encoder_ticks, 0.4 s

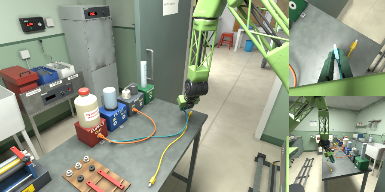R joints 9 40 139 36 -31 -3, 676 -170 66, 37 -37 -85, -67 -74 2, 17. Torso joints 717. Base. Camera 343 695 662, 50 -71 -49, -82 -57 -2
2148,2509,3632,2455,1692,2015,17,717,0,0,2048

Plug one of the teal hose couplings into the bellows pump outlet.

2146,2515,3573,2295,1745,1973,0,717,0,0,2048
